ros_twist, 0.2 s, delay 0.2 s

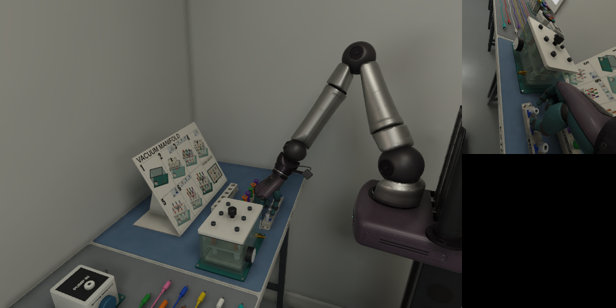R 425 84 47, 0 0 -100, 55 83 0, 17, tips 15 24 124, 15 70 126, 7 44 74, -10 41 66, -21 39 60. Base. Camera 112 912 643, 44 -81 -39, -88 -48 -1

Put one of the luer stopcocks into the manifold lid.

twist: {linear: {x: 0.001, y: 0.003, z: -0.002}, angular: {x: 0.00, y: 0.00, z: 0.00}}
gripper: {position: 0.017}
thumb: {thumb_x: 0.000, thumb_y: 0.000, thumb_z: 0.000}
index: {index_x: 0.000, index_y: 0.000, index_z: 0.000}
middle: {middle_x: 0.000, middle_y: 0.000, middle_z: 0.000}
ring: {ring_x: 0.000, ring_y: 0.000, ring_z: 0.000}
little: {little_x: 0.000, little_y: 0.000, little_z: 0.000}
cmd_vel: {linear: {x: 0.000, y: 0.000}, angular: {z: 0.00}}
